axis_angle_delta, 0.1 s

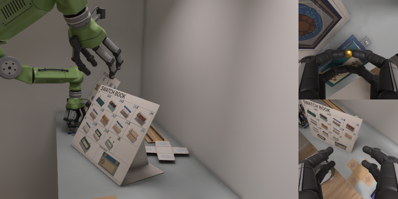R 553 -199 400, 33 52 -79, 84 -54 0, 63, tips 18 -40 147, 18 40 147, -18 40 147, -18 -40 147. L 387 402 31, 1 0 -100, -52 -85 0, 10, tips 19 13 130, 18 -13 130, -18 -6 130, -18 6 130. Base. Camera 604 -985 496, 10 97 -22, 99 -9 6

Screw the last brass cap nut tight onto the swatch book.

right position: 0.0 0.0 0.0; gripper: 6.4; thumb: 0.0 0.0 0.0; index: 0.0 0.1 0.0; middle: 0.0 0.0 0.0; ring: 0.0 0.1 0.0
left position: 0.5 0.6 0.1; rotation: 0.00 0.00 -1.00 23.5; gripper: 0.0; thumb: 0.0 -0.6 -0.4; index: 0.0 0.9 -0.5; middle: 0.0 0.8 -0.5; ring: 0.0 -0.8 -0.5
base: 0.0 0.0 0.0
